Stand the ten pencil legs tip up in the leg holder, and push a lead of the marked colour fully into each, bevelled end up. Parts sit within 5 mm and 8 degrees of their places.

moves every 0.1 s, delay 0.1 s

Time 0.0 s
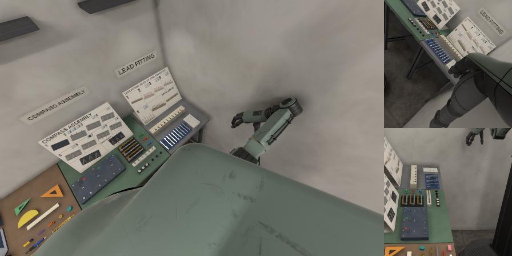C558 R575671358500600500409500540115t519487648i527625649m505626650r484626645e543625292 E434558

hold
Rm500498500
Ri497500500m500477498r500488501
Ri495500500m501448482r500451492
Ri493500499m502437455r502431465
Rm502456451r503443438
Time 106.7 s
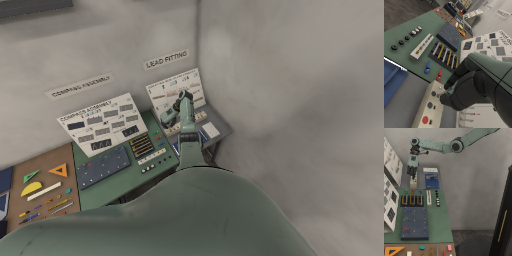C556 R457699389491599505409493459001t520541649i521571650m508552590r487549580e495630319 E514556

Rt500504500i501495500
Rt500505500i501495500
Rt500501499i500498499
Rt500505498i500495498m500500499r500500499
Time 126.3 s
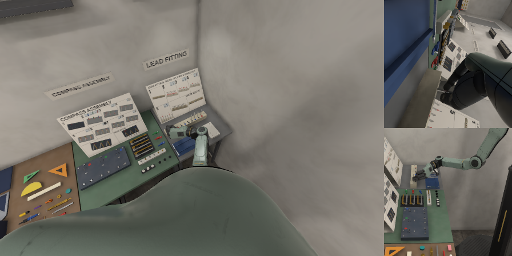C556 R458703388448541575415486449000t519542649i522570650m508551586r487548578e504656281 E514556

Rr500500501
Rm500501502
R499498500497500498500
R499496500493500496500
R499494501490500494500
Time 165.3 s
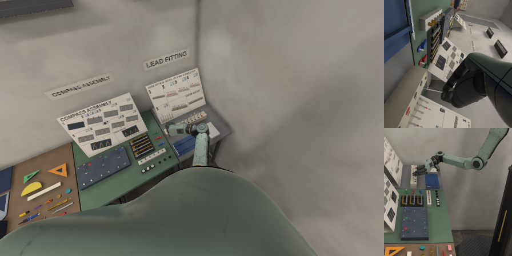C556 R458693387448540575415486449000t519547648i522566650m508554576r487551568e504657278 E514556

Rm500499503r500499502
Rr500499503
R500501499t501504499m500499503
R499502499
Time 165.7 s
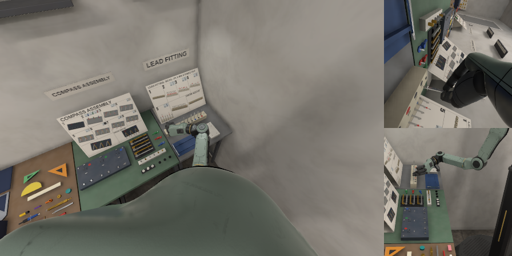C556 R458693387448540575415486449000t520546649i522566650m508553579r487550570e504657277 E514556

R499504500
R500506501
R500506500
R500504500
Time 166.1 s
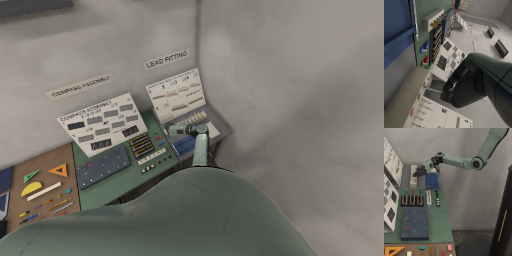C556 R458695387448540575415486449000t520546649i522566650m508553580r487550571e504657278 E514556

hold
hold
hold
R500501501
R500503501
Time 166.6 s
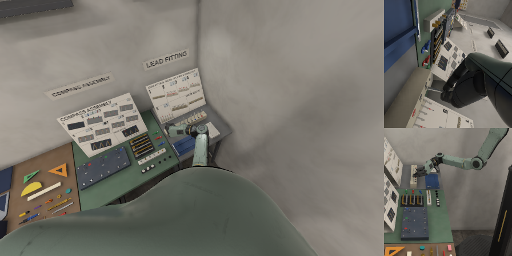C556 R458696387448540575415486449000t520546649i522566650m508553580r487550571e504657278 E514556

R500506501
R500511501
R500514501
R499513501
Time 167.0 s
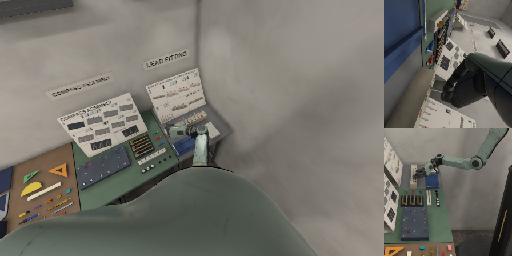C556 R458699388448540575415486449000t520546649i522566650m508553580r487550571e504656279 E514556

R499509500t500503499i500497499r500500501
R499505500t500501500i500499500
Rt500499500i500501500r500500499
Rr500500499
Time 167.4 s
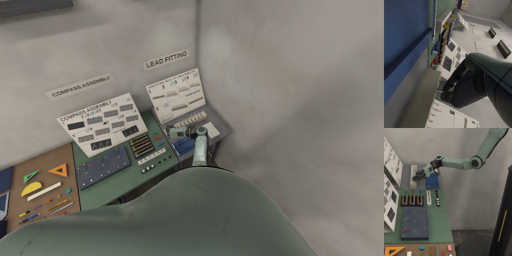C556 R457703388448540575415486449000t520545649i522567651m508553580r487550572e504656280 E514556

Ri500501500
Rt501499500i500501500
Rt501497500i500503500
Rt500497500
Rt500499500m500500503r500499503
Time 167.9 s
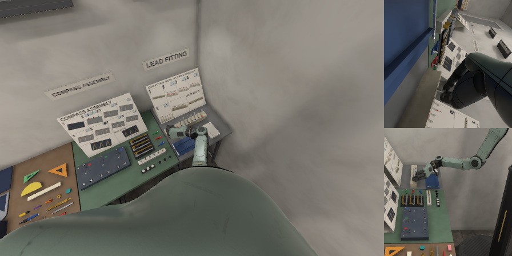C556 R457703388448540575415486449000t520544649i522568650m508553580r487550571e504656280 E514556

Rt499500500i499501500m500500506r500499506
Rm500500506r500499506
Rm500499504r500499505
Rm500500503
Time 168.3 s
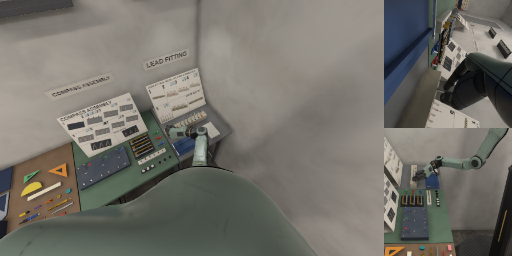C556 R457703388448540575415486449000t520542649i521571651m508553586r487549576e504656280 E514556

Rm500500503r500500502
hold
R500500500499499499500
R500498500497499498500
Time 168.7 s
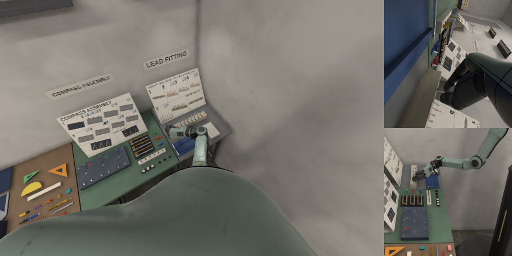C556 R457703388448541575415486449000t519542649i521571650m508552590r487549579e504656280 E514556

R500496500494500496500
R500494501490501494500
R500492501488500493500
R500492501486500491500
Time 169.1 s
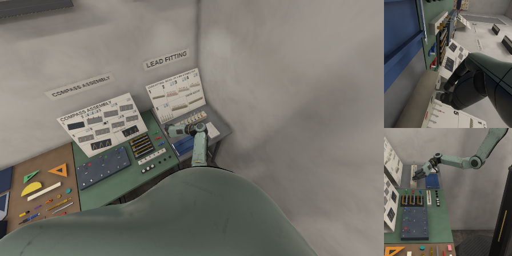C556 R458701388451552570414487450000t519542649i521571650m508552590r487549579e504656281 E514556

R499493502483500490500
R498494503480500488500
R497494505476500486500
R497495506474500485500
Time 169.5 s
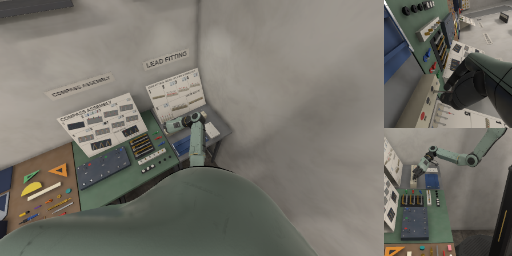C556 R458700388462577552412488454000t519542649i521571650m508552590r487549579e502653288 E514556

R496496506474500485500
R497497505476500486500
R497497505479499487500
R497497503484499490500
